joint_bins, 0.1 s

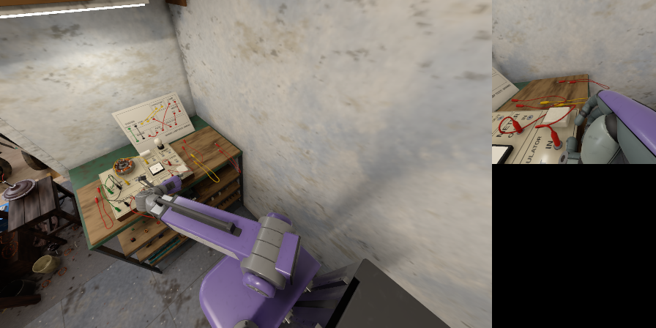R joints -24 77 39 -60 -74 157, 649 70 957, 73 -13 -67, -18 -98 0, 7, tips 17 29 104, 18 66 105, 7 36 87, -9 32 79, -18 32 70. Torso joints 697. Base. Head -42 50. Camera 13 120 1673, 48 -43 -76, -67 -74 0

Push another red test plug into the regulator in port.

129 128 130 128 129 128 19 128 128 128 128 128 128 128 128 128 128 128 128 128 128 128 128 128 128 128 128 128
